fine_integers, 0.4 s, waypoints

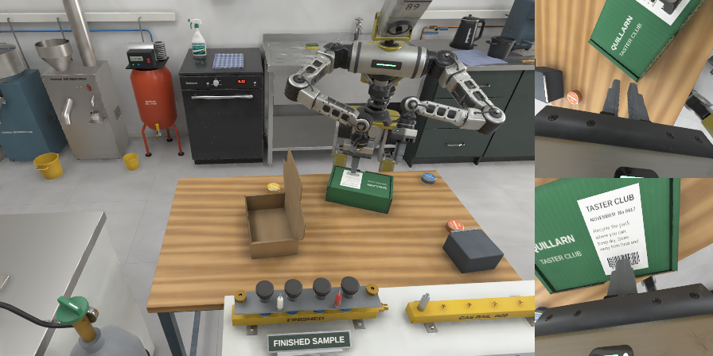R 403 -60 95, 4 0 -100, -6 -100 0, 0. L 379 95 160, 43 -3 -90, -87 -29 -40, 14. Base. Camera 1552 -125 883, -77 -20 -61, -26 97 1
40270,-6034,9494,31372,-1006,570,0,37896,9546,16046,-22889,17074,-5391,1402,0,0,0

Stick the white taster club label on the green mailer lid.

39912,-6055,10699,31366,-995,525,110,37900,9533,16053,-22909,17047,-5377,1402,3,1,-1
